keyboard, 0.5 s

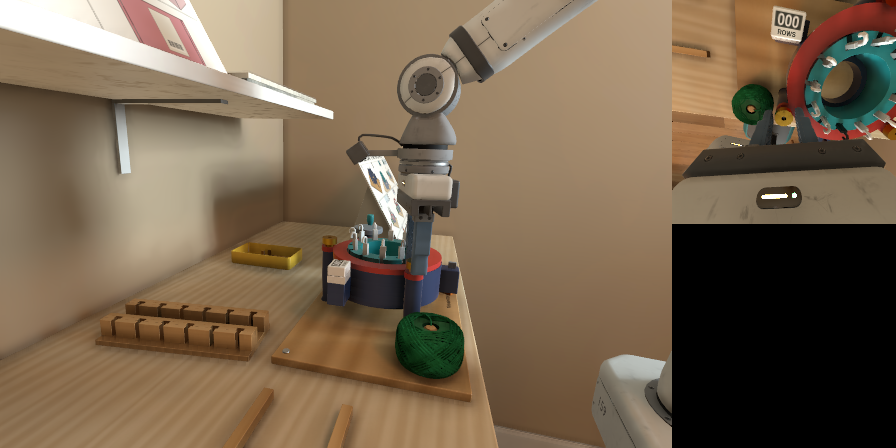R 115 154 468, 0 100 0, 2 0 100, 31. Base. Camera 1060, 1 22 98, 100 -3 0

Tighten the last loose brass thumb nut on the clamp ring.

> q62
